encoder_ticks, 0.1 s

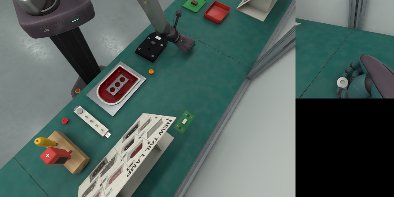R joints -60 80 7 76 -1 -24 41, 306 616 21, -28 50 -82, 87 50 1, 13, tips 15 27 124, 15 67 125, 6 43 74, -10 40 66, -21 39 59. Torso joints 821. Base. Camera 773 98 753, -34 18 -92, 47 88 0
1366,2954,2123,2910,2041,1770,2510,13,15,27,124,15,67,125,6,43,74,-10,40,66,-21,39,59,821,0,0,2048

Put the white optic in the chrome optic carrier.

1362,2945,2119,2917,2052,1772,2510,0,16,32,123,16,62,124,6,44,73,-10,40,66,-21,39,58,821,0,0,2048
